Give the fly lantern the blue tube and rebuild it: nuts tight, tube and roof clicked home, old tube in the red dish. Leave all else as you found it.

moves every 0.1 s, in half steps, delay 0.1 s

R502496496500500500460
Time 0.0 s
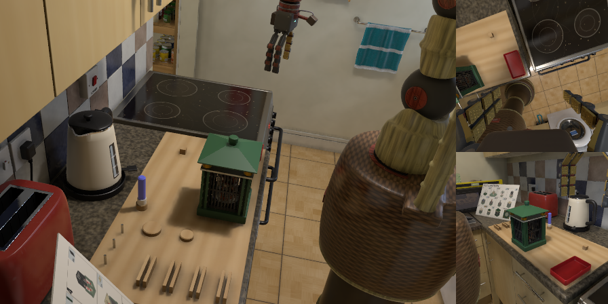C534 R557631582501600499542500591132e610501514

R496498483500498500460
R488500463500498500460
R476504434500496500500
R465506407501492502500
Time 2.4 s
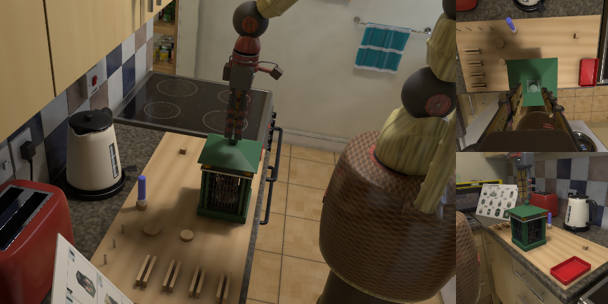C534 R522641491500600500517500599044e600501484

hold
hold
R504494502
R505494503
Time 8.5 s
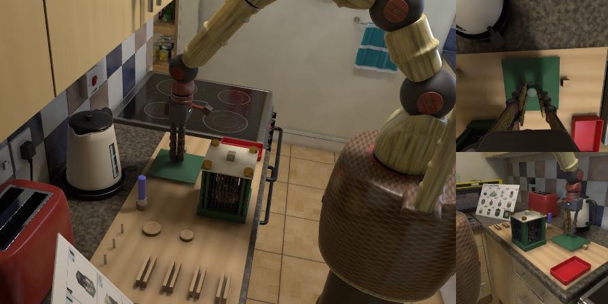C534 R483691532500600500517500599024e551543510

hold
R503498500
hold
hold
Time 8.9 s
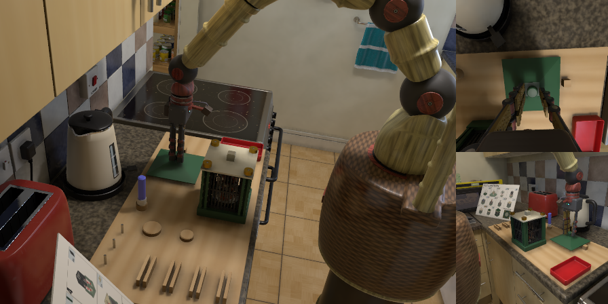C534 R483691532500600500517500599037e551543509

hold
hold
R503482500500516500496
R504464502500538500500
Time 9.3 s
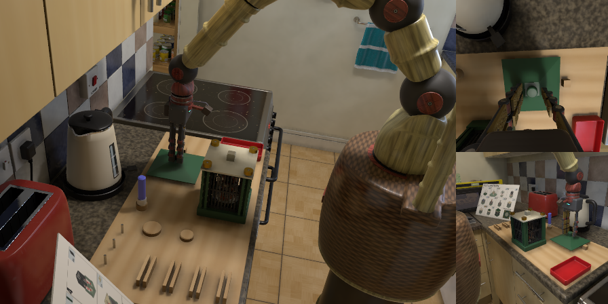C534 R483691532500600500517500598044e551543510

R510444500498564501500
R523436497498586501500
R543438493498600501500
R565448491500606500500
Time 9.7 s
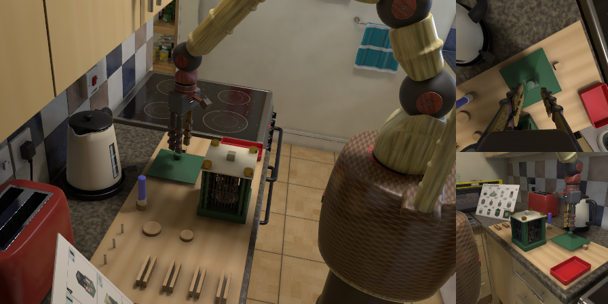C534 R486680531499600500563500578040e555536508

R575452487499608498500
R574450486499608498500
R564440489497608500500
R554430489497610500500
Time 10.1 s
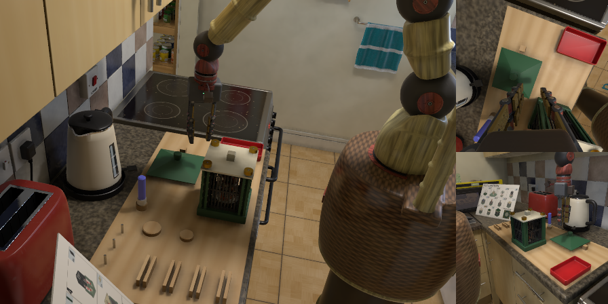C534 R501670529499600501599501511040e567524505

R545424489497610500500
R541428484497608497500
R533442470499608498500
R523460455499608498500
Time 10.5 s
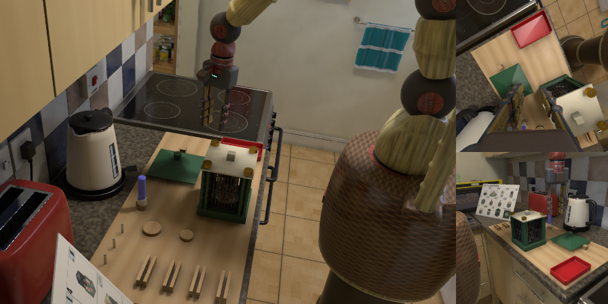C534 R509656526499600500578501438040e579513501

R512484436499604498500
R504498429497598500500
R502506439497576500500
R502502459498554501500
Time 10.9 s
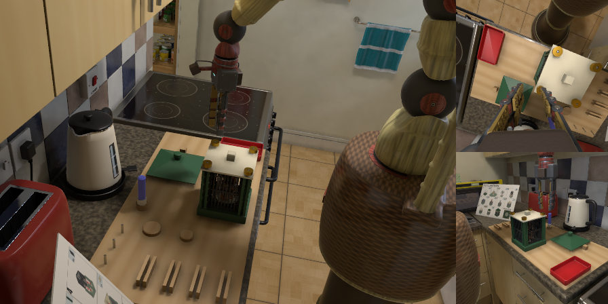C534 R511653513500600501517501401040e584509495

R505500481498528501500
R505496496
hold
hold
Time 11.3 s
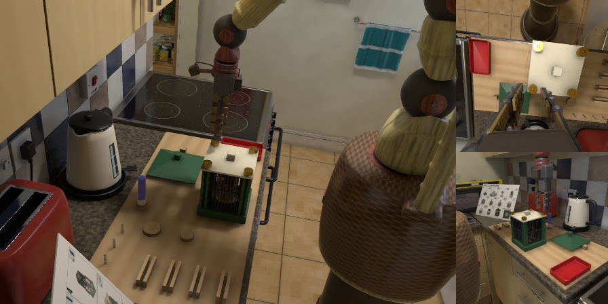C534 R511654509500600500500500400040e584509492

hold
hold
R499510498
R497522497
R499532498
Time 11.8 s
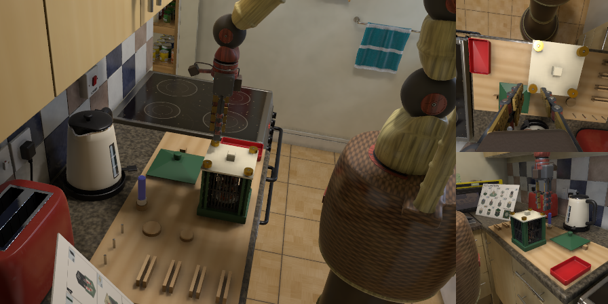C534 R511654509499600500500500400040e583509493

R500528500500500500500
R504518502
R506502501500500500500
R506496501
